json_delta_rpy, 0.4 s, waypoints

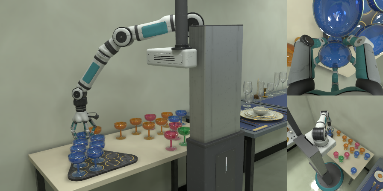R 520 427 849, 0 0 -100, 33 94 0, 80, tips 0 -49 146, 44 -15 146, 28 38 146, -28 38 146, -45 -15 146. Base. Camera -978 1059 1398, 80 -57 -20, -59 -81 -3

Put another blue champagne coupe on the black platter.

{"arm": {"position": {"x": -0.5, "y": 0.1, "z": -5.7}, "rotation": {"roll": 0.1, "pitch": -0.1, "yaw": 0.0}, "grip": 0.51, "thumb": {"thumb_x": 0.0, "thumb_y": -1.2, "thumb_z": 0.1}, "index": {"index_x": 1.1, "index_y": 0.0, "index_z": 0.0}, "middle": {"middle_x": 0.2, "middle_y": 1.2, "middle_z": 0.2}, "ring": {"ring_x": -0.1, "ring_y": 1.1, "ring_z": 0.1}, "little": {"little_x": -1.2, "little_y": 0.0, "little_z": 0.1}}, "base": {"forward": -0.1, "left": -0.1, "turn_left": 0.0}}
